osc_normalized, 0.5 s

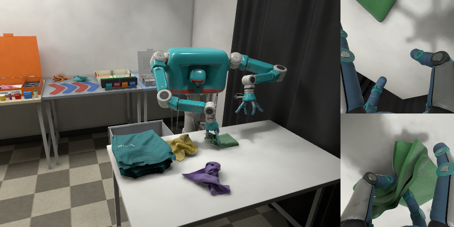R 391 47 848, -5 22 -97, -21 95 22, 6, tips 0 -10 120, 75 0 122, 0 10 120, -75 0 122. L 353 291 998, 34 1 -94, -93 -12 -34, 60, tips 0 37 123, 95 0 110, 0 -37 123, -95 0 110. Base. Camera 1773 -472 1615, -91 15 -39, 15 99 3

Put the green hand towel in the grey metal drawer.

[-0.006, 0.022, 0.081, -0.012, -0.010, 0.000, 1.00, 0.000, 0.007, -0.003, 0.000, 0.000, 0.000, 0.000, -0.006, -0.004, 0.000, 0.000, 0.000, 0.000, 0.000, 0.000, 0.000, 0.000, 0.000, 0.05, 0.000, 0.000, 0.000, 0.000, 0.000, 0.000, 0.000, 0.000, 0.000, 0.000, 0.000, 0.000, 0.000, 0.000, 0.000]
